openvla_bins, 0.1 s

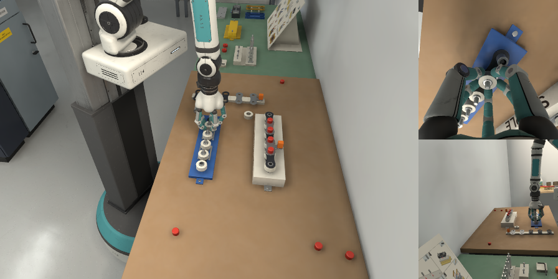R 1 -59 1124, 1 73 69, 85 36 -39, 32, tips 0 -24 146, 21 -7 146, 14 18 147, -14 20 147, -23 -8 147. Base. Camera 1620, 0 -72 -69

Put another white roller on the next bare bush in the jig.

128 128 127 128 128 128 52 128 128 128 128 128 128 128 128 128 128 128 128 128 128 128 128 128 128
